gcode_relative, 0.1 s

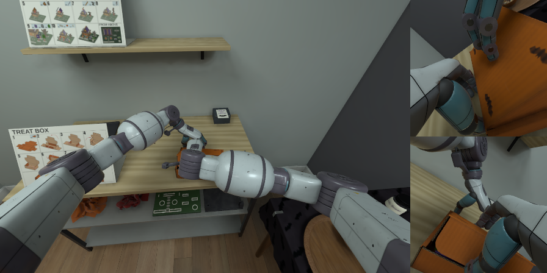R 655 40 123, 32 -4 -95, 94 -10 32, 87, tips 21 4 153, 30 109 155, 6 113 154. L 790 56 49, 0 1 -100, -2 100 1, 60, tips 21 -18 154, 30 -98 154, 6 -98 154. Base. Camera 130 -1 705, 76 -1 -65, -1 -100 0

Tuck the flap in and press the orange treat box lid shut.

T1 G91 G1 X1.0 Y0.2 Z0.0 A0.0 B0.0 C0.0 S70.7
T2 G91 G1 X0.0 Y0.0 Z0.0 A0.0 B0.0 C0.0 S59.4
